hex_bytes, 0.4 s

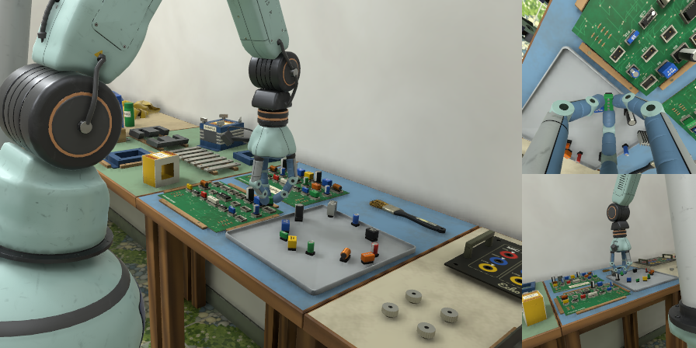R 30 341 891, 1 100 1, 64 -1 77, 11, tips 0 -15 146, 12 6 146, -11 6 145. Base. Camera 411, 1 31 95, 100 -3 0

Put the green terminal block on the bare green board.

9F77598288097EBDE7FFF800800800800800800800800800800800800
